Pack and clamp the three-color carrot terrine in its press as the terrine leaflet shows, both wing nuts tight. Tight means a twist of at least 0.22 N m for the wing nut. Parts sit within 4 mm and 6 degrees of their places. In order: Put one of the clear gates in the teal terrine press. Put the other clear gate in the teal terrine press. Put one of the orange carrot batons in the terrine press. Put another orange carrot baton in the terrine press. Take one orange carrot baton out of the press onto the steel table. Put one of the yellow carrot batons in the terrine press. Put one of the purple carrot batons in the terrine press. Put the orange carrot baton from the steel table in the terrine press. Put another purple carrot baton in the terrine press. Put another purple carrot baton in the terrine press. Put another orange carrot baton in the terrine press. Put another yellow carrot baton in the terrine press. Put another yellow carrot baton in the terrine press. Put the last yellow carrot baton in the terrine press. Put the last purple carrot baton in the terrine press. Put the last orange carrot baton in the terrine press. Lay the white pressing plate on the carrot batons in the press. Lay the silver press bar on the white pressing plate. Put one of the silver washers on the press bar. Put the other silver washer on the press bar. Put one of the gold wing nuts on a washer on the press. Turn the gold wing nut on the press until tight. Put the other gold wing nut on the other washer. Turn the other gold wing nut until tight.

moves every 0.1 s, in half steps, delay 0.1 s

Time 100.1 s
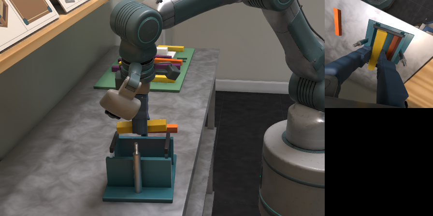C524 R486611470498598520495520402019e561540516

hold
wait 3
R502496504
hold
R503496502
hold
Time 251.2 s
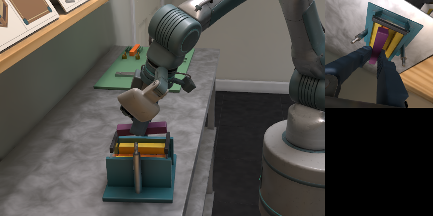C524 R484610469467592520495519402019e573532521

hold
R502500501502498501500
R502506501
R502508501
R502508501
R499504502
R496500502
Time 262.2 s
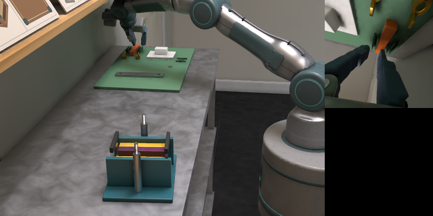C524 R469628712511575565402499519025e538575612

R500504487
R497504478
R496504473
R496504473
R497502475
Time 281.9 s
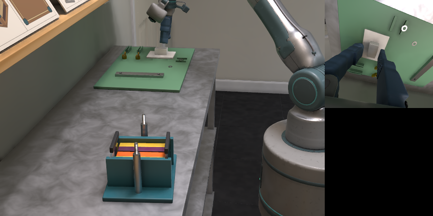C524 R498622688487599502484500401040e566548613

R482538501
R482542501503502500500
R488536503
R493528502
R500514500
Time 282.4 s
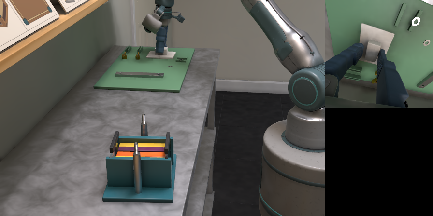C524 R493633689488599503483501401040e562552615

hold
hold
R501496498500500500460
hold
hold
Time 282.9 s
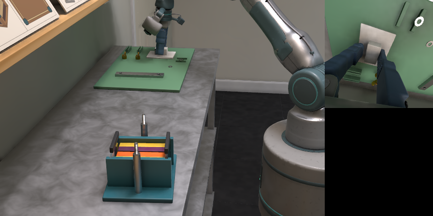C524 R493634689488599503483501401034e562553616

hold
hold
hold
R500480497
R500460497
R501438496
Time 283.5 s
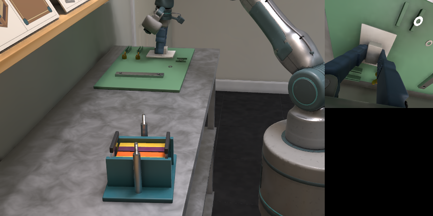C524 R493632689488599503483501401029e562553616

R502430494
R501442486
R500462474
R498474448
R498478419
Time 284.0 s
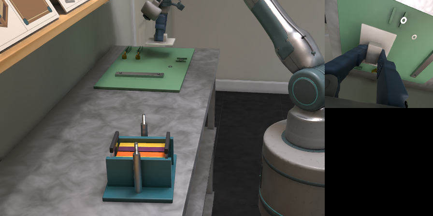C524 R493619686488599503483501401029e563549613

R498478393501498498500
R496478379502498497500
R496476374
R496476374501498498500
R496476374
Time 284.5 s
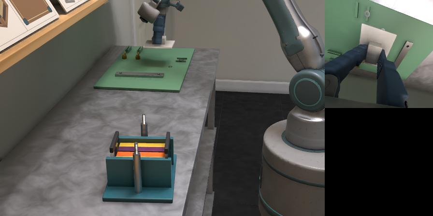C524 R492614656489599505484503401029e570534594

R496478374501498498500
R496478374
R496476374500498497500
R495476375
R495478375500498497500
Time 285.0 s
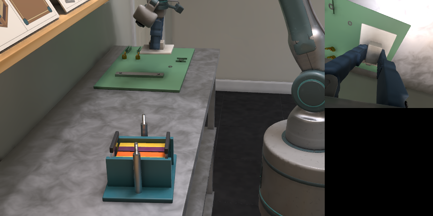C524 R491608622490599506486505401029e578525575

R497478375
R497478375501500498500
R496478377
R495478375500498500500
R495478375498498499500
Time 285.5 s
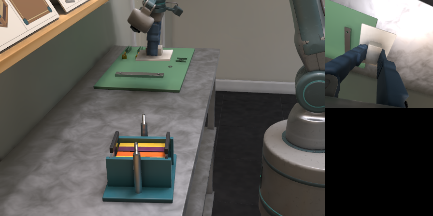C524 R489603588492599508486507401029e585521563

R495478375500498497500
R495480375
R495480375498498499500
R495480375500498500500
R495482375501498498500
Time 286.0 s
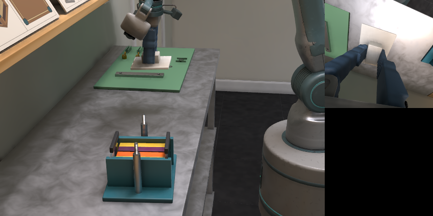C524 R488598554493599509488508401029e587521556

R496482374
R496482374
R495484375498498499500
R495486375500498497500
R496490374500498497500
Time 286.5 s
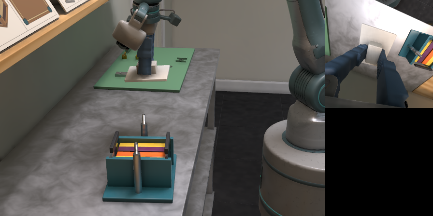C524 R487595520494599511490510401029e580523546

R496492374
R496496374498498499500
R496504374
R498516378498498499500
R500528388497498498500
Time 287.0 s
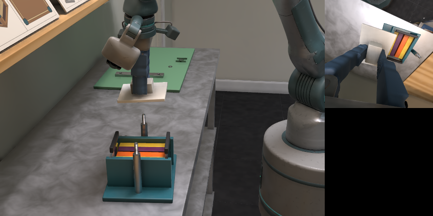C524 R486595485496599511491511401029e569530531

R500544410497496498500
R500552436496496499500
R502548463
R504534483
R502518494
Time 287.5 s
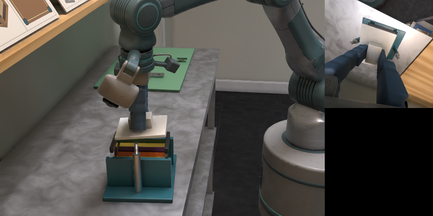C524 R486607466497600510494509401029e562538519

R501504498498500499500
hold
hold
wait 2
R505496504
R506496505
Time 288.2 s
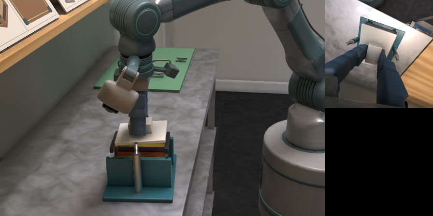C524 R485609466498600509494509401029e562539519

hold
R503496502
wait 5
R502500501
R499504502500500503500
R499508502
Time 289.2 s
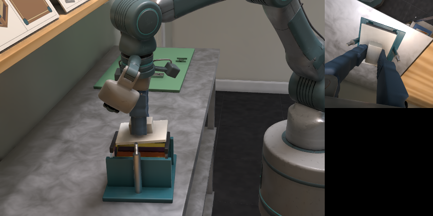C524 R486609466498600509494509401029e562538519

R502508501
R499504502
R496500502
R496498502500500503500
R499498502501500506500
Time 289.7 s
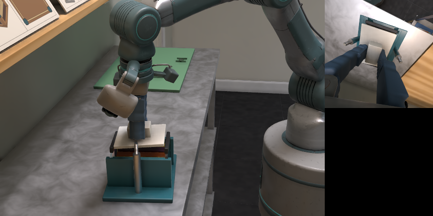C524 R484611467497600509494509401029e562539519

R504498501500500510500
R504500501501500511500
R506502502501500508500
R506506499501500506500
R506512499
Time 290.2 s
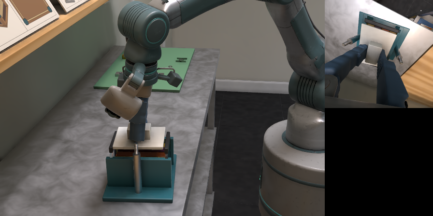C524 R484612467490599509493509401029e565537520

R504514501
R504514501
R503510500
R502506497
R502500494
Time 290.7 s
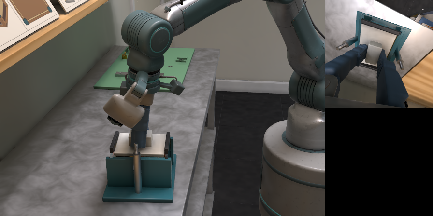C524 R485617466488599509493509401029e565537519

R504498495494500501500
R503498500490500503500
R504498501488500503500
R503498502489500501500
R503500502
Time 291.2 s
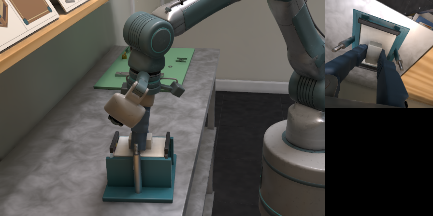C524 R485618466487599504493503400029e566535521

R502502504
R503504502
R503502502
hold
hold
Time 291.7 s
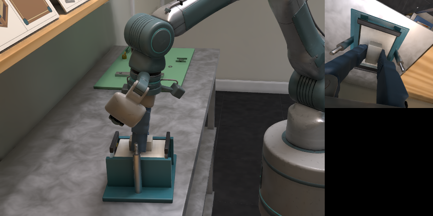C524 R485619466488599501493500400029e567535522

R502500501500500500510
R502500501500500500508
hold
hold
hold
hold
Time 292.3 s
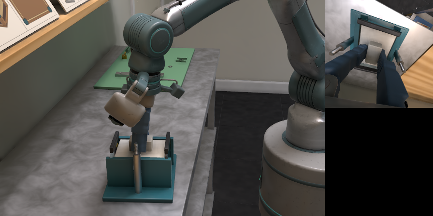C524 R485619466488599500493500400029e566535522

hold
hold
hold
hold
R504482498
R502464497
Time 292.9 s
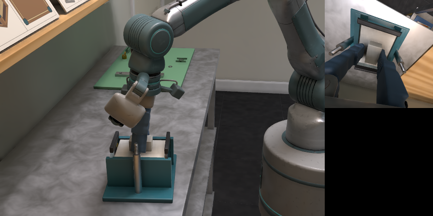C524 R485619466488599501493500400037e566535522

R503450500
R502444504
R503446522
R499450546503500500500
R498456576503502500500
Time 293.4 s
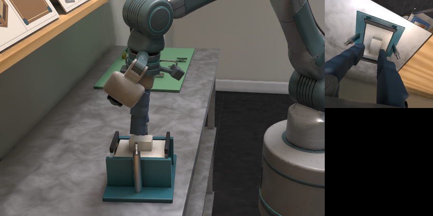C524 R485608467488599501493500400037e568533524

R498462598
R502474617500502500500
R502488622500502500500
R501500624498502499500
R501506624497502500500
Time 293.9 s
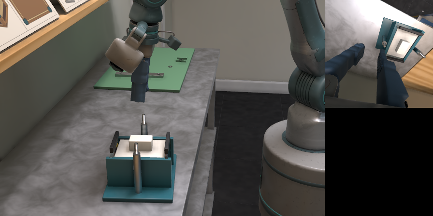C524 R484600494488599501491500400037e575526538

R501512624
R502514622499502502500
R502516622497502500500
R502518622497502500500
R502520622499502502500
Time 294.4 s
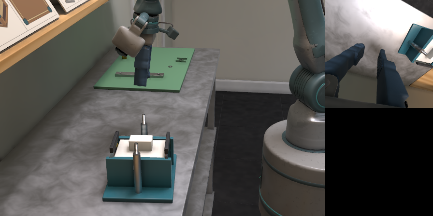C524 R483604528487599498490496401037e582522550

R501520621499502502500
R502520622497502500500
R501522621497502500500
R501524621497502500500
R501524621
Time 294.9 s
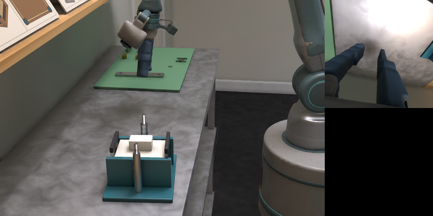C524 R483610561487599494488492401037e583522559

R501522621499502502500
R502522619497502500500
R501524621497502500500
R501524621497502500500
R501524621499502502500
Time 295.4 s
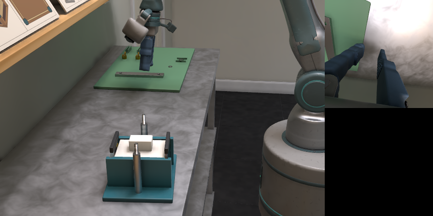C524 R483617594486599490487488402037e577524569

R500524618499502502500
R501522608497500500500
R501518595497500500500
R501512570
R500506541502502501500
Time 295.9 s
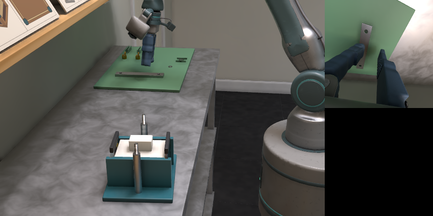C524 R482623624485598486487484402037e568531584

R499502517
hold
R501498498
R502498497500500500500
hold
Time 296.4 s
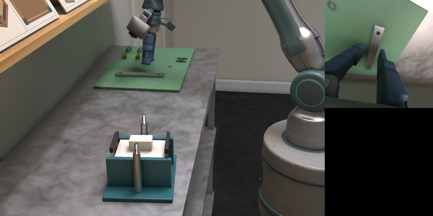C524 R482625630485598487486485402037e567533587

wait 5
R500496497
hold
R501498496
hold
R501498498
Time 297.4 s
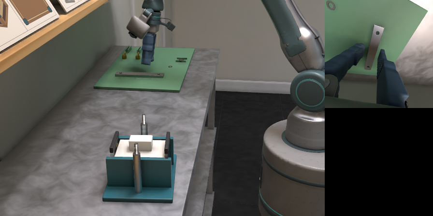C524 R482625630485598487486485402037e567533587

R500500500
R497512498
R491526495
R487538494
R484542495
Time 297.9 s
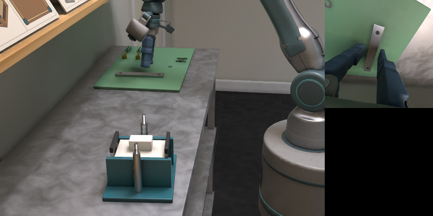C524 R481628630485598487486484402037e565534588

R489538494
R494526498
R500512500
hold
hold
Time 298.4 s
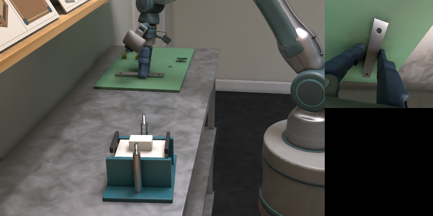C524 R478636629485598487486485402036e562536589

R501504498497500500484
hold
hold
R501504496
hold
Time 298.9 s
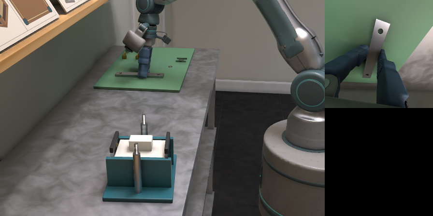C524 R478636629485598487485484402027e562537590

hold
R501502496500500500492
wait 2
R501484496
R501468496
R503458490502502501500
R505460478502506501500
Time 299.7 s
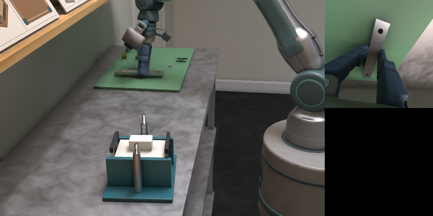C524 R478633629485598486485484402027e562536589

R503464454502510501500
R505468430503516500500
R509468405503522500500
R511464391503524500500
R508462384503524500500
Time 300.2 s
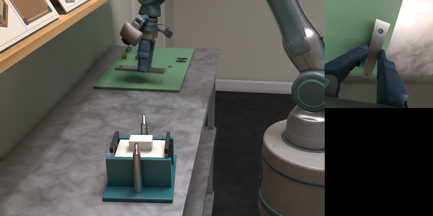C524 R480625611484598491471486405027e569529579

R508462384503526500500
R508462384502526501500
R510462385502526501500
R510462385502526501500
R507462385502528501500
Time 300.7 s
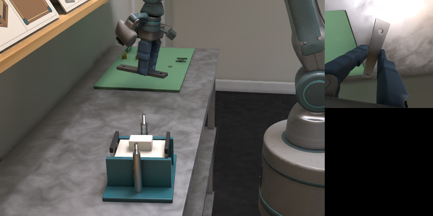C524 R482616579482598498448489415027e581522564

R507462385502528501500
R506462384502528501500
R506462384500528503500
R503464384499528502500
R501464386499528502500
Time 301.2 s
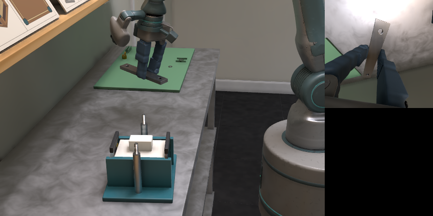C524 R483607547481598504427489432027e587521555

R499464386500528500500
R499464386500530500500
R497466385499532502500
R497470385500532503500
R497474385499532502500
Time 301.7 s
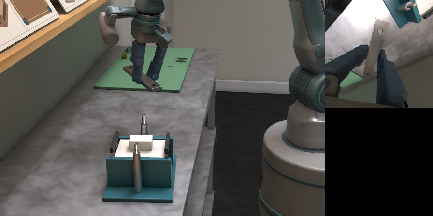C524 R483598516483598510411489456027e582522546

R496482384499532502500
R497488382498532503500
R498502383496534505500
R500514388496534505500
R500528400496532505500
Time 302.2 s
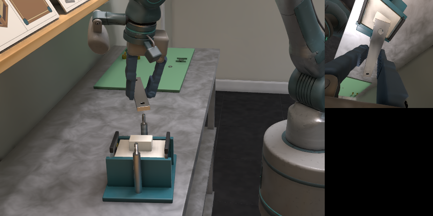C524 R482597484485598514402487486027e571530530

R502538417495528503500
R504534444495520503500
R504524470496512502500
R502510488497506500500
R501500498
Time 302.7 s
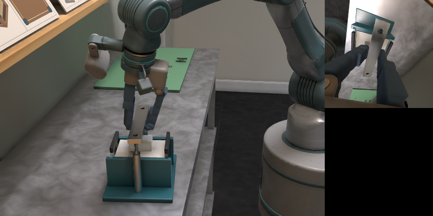C524 R482606467485598513401484506027e565537519

hold
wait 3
R505494504
hold
hold
hold
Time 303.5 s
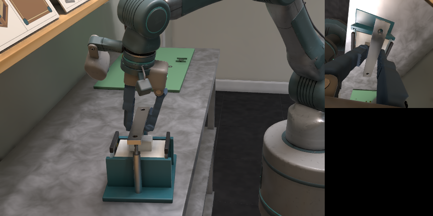C524 R482606467485598513401484507027e565537519

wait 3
R504498501504500501500
R504500501507500501500
R503502500506500499500
R503504500
R504506501
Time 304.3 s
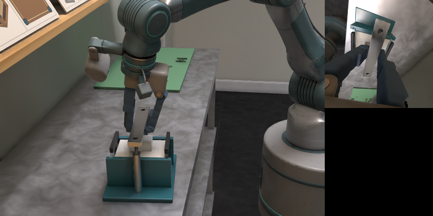C524 R482606467485598516401484506027e564538517

R503504500
R503500500
hold
hold
R503494502
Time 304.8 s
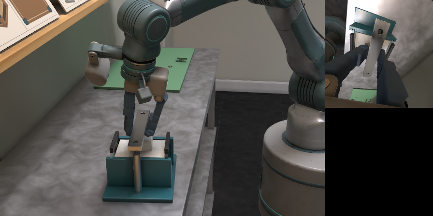C524 R482608467485598516401484506027e564538517

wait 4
R504502501
R504510501
R503512500
R503510500
hold
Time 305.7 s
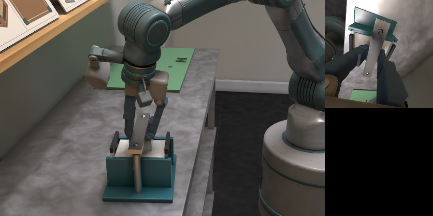C524 R482611467485598516401484506027e564538517

R503496502
R503494502
hold
R503498500500500500510
R503498500500500500507
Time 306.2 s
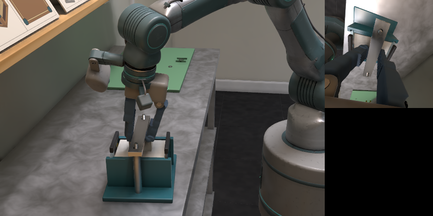C524 R482612467485598516401484506027e564538517

hold
R503494502
R503494502
R502484501
R500474500
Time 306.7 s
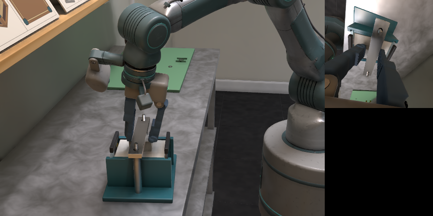C524 R482612467485598516401484506034e564539517

R503478502495500496500
R509490502488500493500
R513500503485500490500
R516504502483500489500
R514506501483500489500
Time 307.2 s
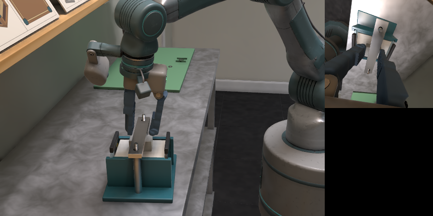C524 R483609467490599509401489507034e564537520

R513506503486500492500
R509510502492498494500
R504512501
hold
R504506501
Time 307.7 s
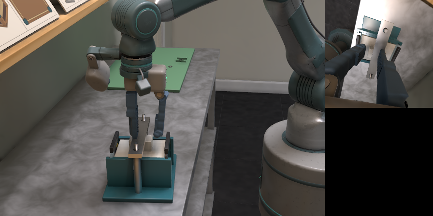C524 R485611467497600500400497507034e563536523

hold
hold
R503490502
R503474502
R504462508
R503462518499498502500
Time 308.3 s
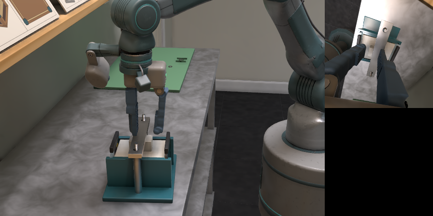C524 R485608467497600500400497507034e564536523

R506472541499492502500
R509480566499486502500
R512484591497480500500
R512486610497478500500
R513490618497476500500
